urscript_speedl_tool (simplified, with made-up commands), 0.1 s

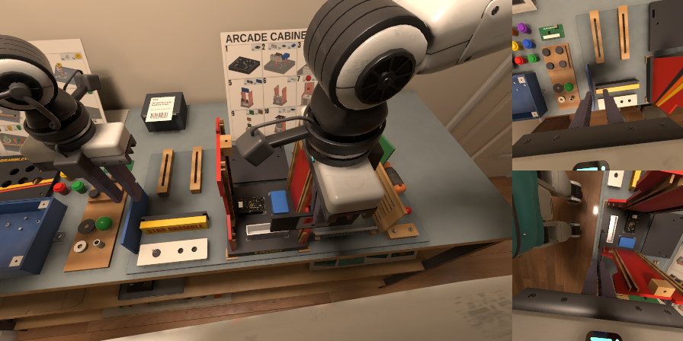R 102 336 163, 13 99 2, -10 0 99, 5. L -257 398 231, 0 100 0, 99 0 11, 26. Base. Head -8 54. Camera 546, 0 81 59, 100 0 0

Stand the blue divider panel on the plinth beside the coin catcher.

right: speedl(in_tool([0.179, 0.035, 0.006, 0.04, -0.04, -0.01]), a=5)
right: rq_move(255)
left: speedl(in_tool([-0.002, -0.056, 0.087, 0.00, 0.00, 0.00]), a=5)
left: rq_move(202)
set_base([0.000, 0.000, 0.00])
set_head([0.00, 0.00])
